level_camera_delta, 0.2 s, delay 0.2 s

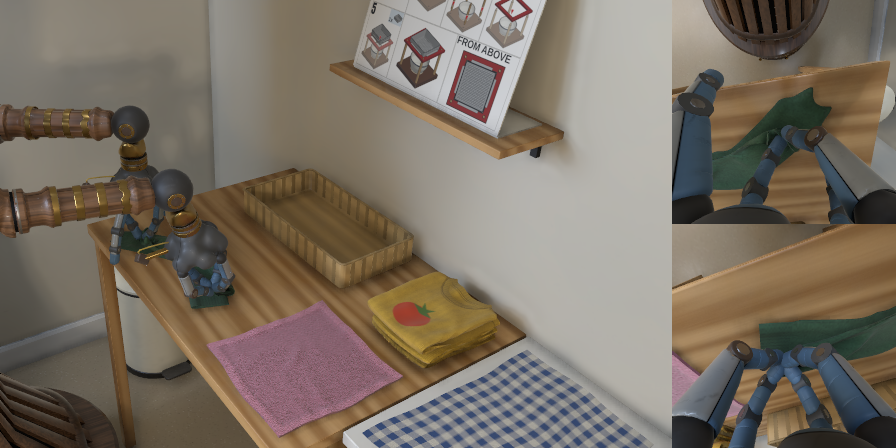R -219 967 1315, 21 95 22, 41 -29 86, 3, tips 0 -12 173, 7 -1 170, 0 10 171, -9 0 171. L -418 966 1517, 0 100 0, -95 0 31, 0, tips 0 8 179, 115 0 177, -3 -10 180, -116 0 177. Base. Camera 998, 3 52 86, 100 -5 0

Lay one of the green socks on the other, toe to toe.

R497500499499500501498t500490501i508501501m500505499r494500500 L496501501t500499494i515500492m503513486r487500493
